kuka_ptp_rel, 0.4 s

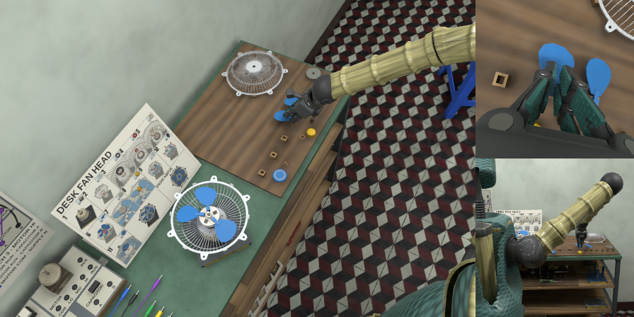R joints 143 43 13 109 -80 -24 34, 798 -386 60, 49 10 -87, 21 -98 1, 9. Torso joints 560. Base. Camera 247 274 1201, 43 -30 -85, -71 -70 -11

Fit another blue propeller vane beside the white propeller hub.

PTP_REL {A1 1.14, A2 1.05, A3 2.45, A4 0.43, A5 2.54, A6 -3.05, A7 -4.35}
GRIP(0.4)
